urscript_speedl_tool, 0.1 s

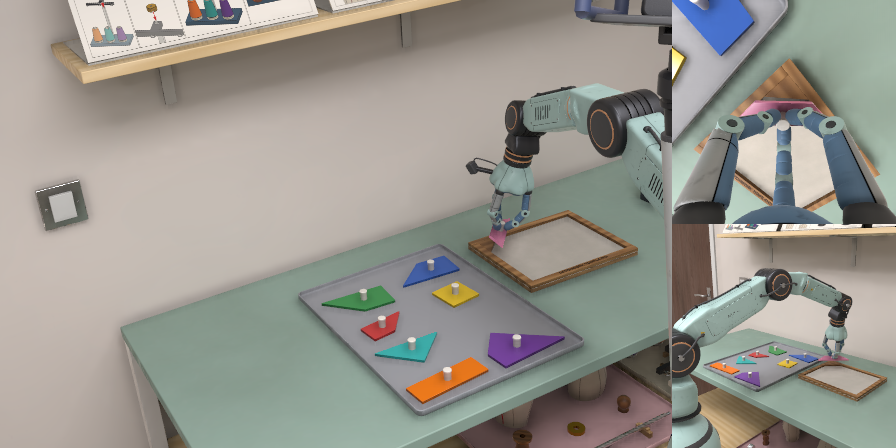R 287 888 1723, -21 98 6, 70 11 70, 8, tips 0 -13 146, 10 5 146, -11 6 146. Base. Camera 965, -4 45 89, 100 9 0

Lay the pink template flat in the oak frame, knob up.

speedl(in_tool([-0.004, 0.006, 0.006, -0.08, -0.15, 0.04]), a=5)
rq_move(255)
set_thumb([0.000, 0.000, 0.000])
set_index([0.000, 0.000, 0.000])
set_middle([0.000, 0.000, 0.000])
set_base([0.000, 0.000, 0.00])
